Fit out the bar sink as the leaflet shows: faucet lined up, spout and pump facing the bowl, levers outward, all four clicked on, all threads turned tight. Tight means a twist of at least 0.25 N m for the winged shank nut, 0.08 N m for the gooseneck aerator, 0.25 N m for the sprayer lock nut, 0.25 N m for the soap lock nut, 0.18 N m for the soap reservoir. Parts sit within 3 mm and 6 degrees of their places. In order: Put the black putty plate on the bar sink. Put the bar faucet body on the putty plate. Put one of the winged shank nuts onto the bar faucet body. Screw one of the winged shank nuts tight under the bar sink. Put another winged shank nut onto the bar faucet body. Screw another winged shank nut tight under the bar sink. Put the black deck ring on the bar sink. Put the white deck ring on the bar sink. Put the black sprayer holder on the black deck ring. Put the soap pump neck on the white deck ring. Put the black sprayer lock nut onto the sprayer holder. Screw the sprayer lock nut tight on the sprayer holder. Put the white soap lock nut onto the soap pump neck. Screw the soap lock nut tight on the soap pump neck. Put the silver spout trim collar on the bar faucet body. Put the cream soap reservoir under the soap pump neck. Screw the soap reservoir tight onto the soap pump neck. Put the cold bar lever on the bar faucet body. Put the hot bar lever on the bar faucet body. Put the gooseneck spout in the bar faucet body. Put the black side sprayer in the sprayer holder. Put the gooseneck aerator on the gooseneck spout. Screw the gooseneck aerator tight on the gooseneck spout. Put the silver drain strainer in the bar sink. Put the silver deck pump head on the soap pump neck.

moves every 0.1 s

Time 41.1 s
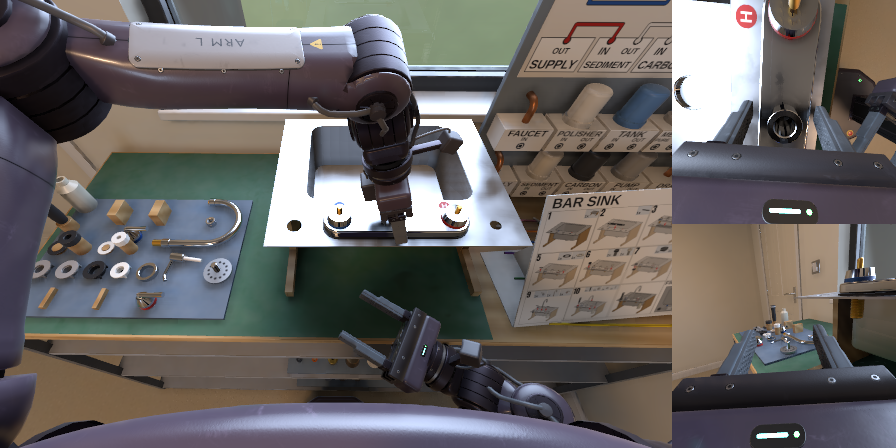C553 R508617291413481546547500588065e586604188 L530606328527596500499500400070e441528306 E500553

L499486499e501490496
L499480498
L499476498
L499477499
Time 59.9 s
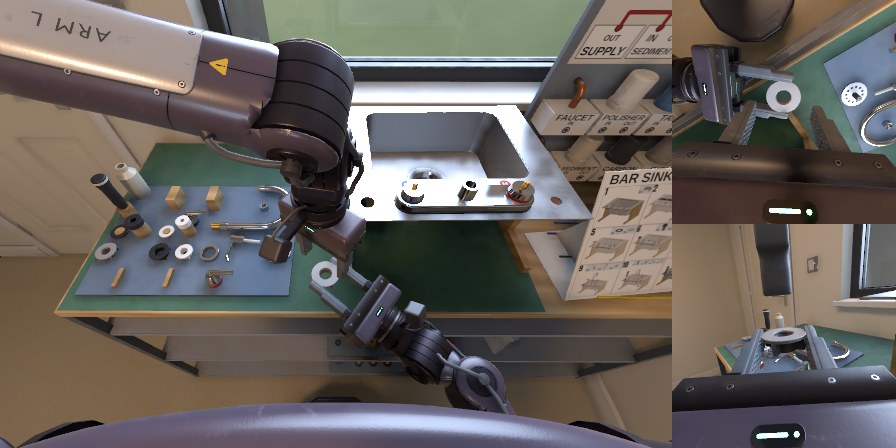C553 R495617308422481559560500580045e572615196 L497605308500600499418501558063e427512296 E500553

R517500481500510500500 L508493503498490501500
R522500476500513500500 L511492505497486502500
R526499472501516500500 L513491507496484502500e520492499
R528499473501518500500 L514490508496483502500e520490497
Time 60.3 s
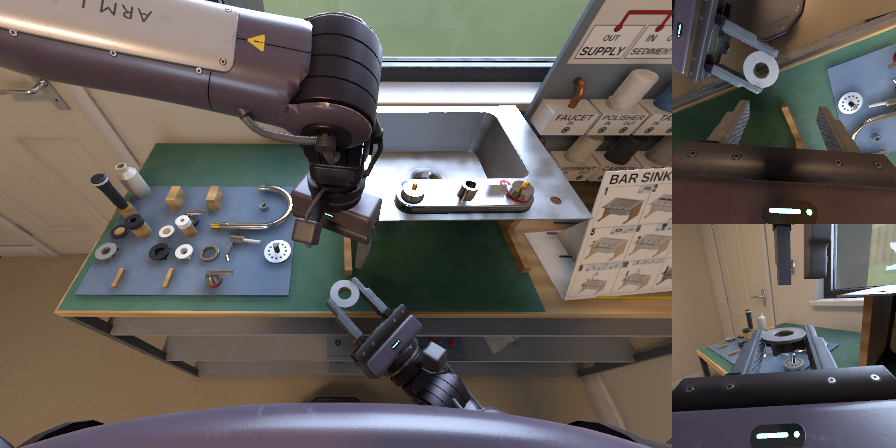C553 R505617299435481573575500567045e570601179 L502602311498600494409501540078e434511296 E500553

R527500481500518500500 L514490508496483502500e517496500
R526501492500518500500 L513491508496482501500e517496499
R525501508500517500500 L513491509495482501500e516494497
R523502521500517500500 L514489508495483500500
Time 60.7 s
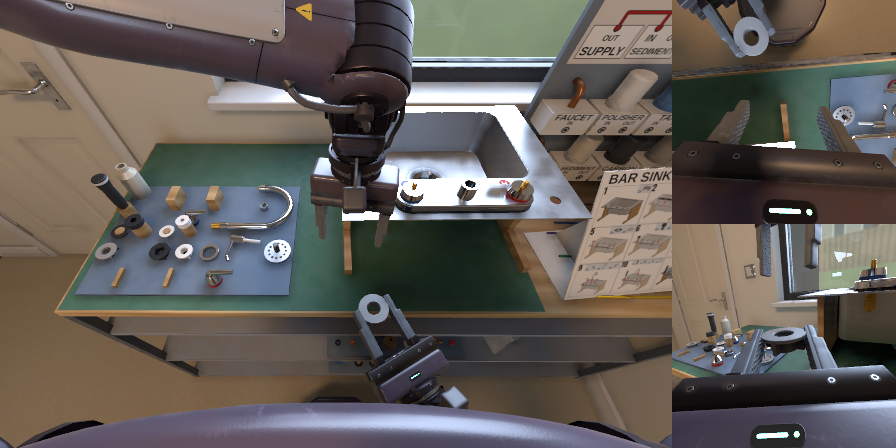C553 R517617296457482588590500544045e562589170 L508598315499599486401500514078e442509296 E500553

R522502530500518500500e464512508 L515489508496483500500
R522502535500518500500e462517513 L515490508496483500500e514500501
R522502537500518500500e469521518 L514491508495483500500e513498499
R521501537500517500500e481525521 L515492508495482499500e511502501
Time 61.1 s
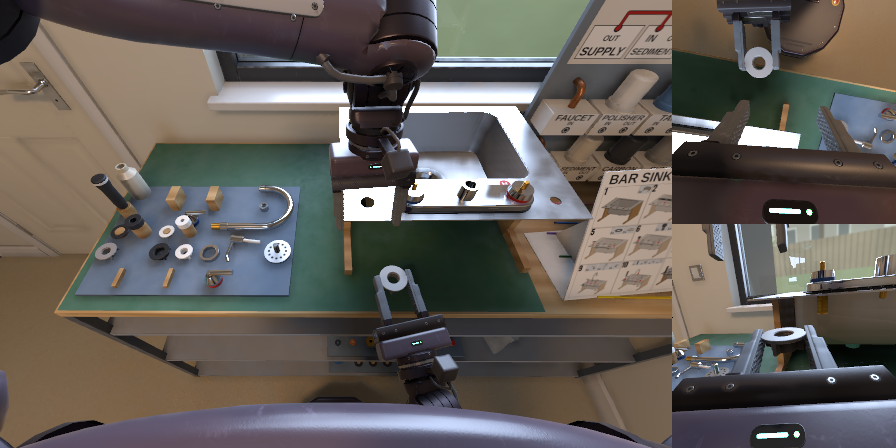C553 R527618311482481597598500518045e548596175 L515594319503598479401500487078e447509296 E500553

R520502534499516500500e491526522 L516494508496482499500
R518502530499515500500e496524522 L517496509496483499500
R514501523500512500500e499520520 L518498509496483498500
R510501515500508500500e501515515 L517499509496483498500
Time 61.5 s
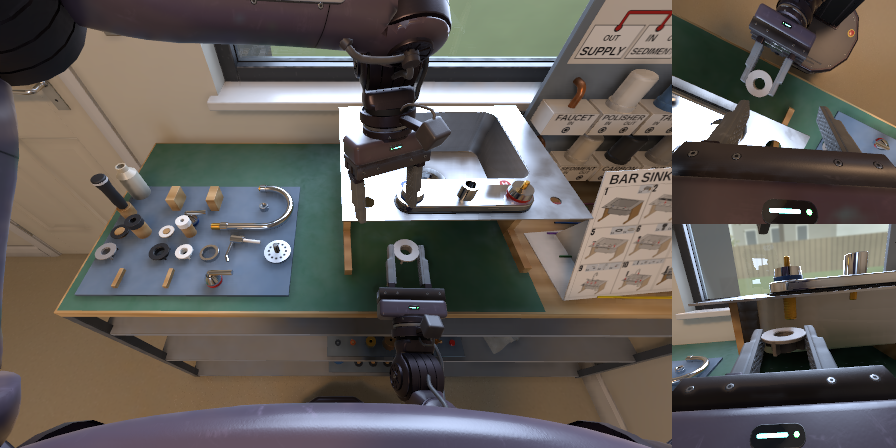C553 R535619325504481598600500496045e545606184 L523592323511596474408500461078e451512298 E500553

R505500507e501508508 L517499510496483497500
Re501503503 L518499510496482497500
L518499509496482497500
L517499509497483497500
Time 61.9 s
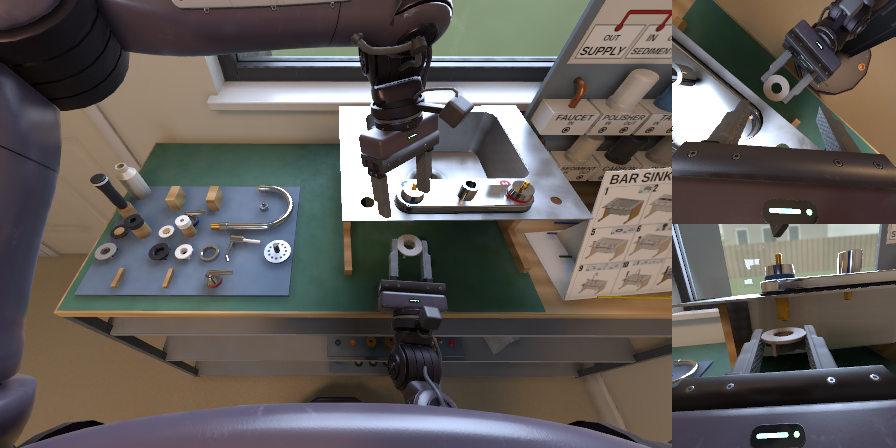C553 R537619327507482598600500493045e546608186 L531592328522594472422500437078e453518301 E500553

L517499511497483496500
L517499511497482496500
L517499512497482496500
R499499499500501499500 L518499511498483496500
